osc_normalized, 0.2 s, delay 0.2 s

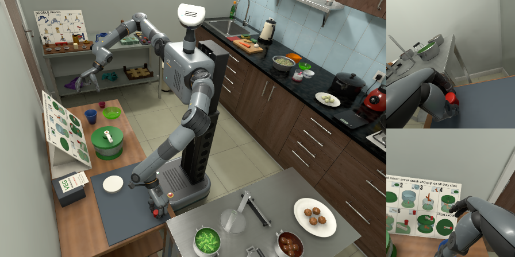R 529 -279 1053, 16 46 -88, 95 -32 0, 90, tips 17 -7 124, 28 100 125, 6 100 125, -13 40 66. L 443 493 830, 14 11 -98, 37 -93 -5, 20, tips 17 -28 124, 25 -64 125, 6 -65 125, -13 -40 67. Base. Camera 697 1022 1892, -45 -60 -66, -86 50 12

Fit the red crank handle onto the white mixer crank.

[0.000, 0.000, 0.000, 0.000, 0.000, 0.000, -0.88, 0.000, 0.000, 0.000, 0.000, 0.000, 0.000, 0.000, 0.000, 0.000, 0.000, 0.000, 0.000, 0.000, 0.000, 0.000, 0.000, 0.000, 0.000, 0.80, 0.005, -0.046, -0.023, -0.001, 0.026, -0.014, 0.000, 0.025, -0.011, 0.000, 0.000, 0.000, 0.000, 0.000, 0.000]
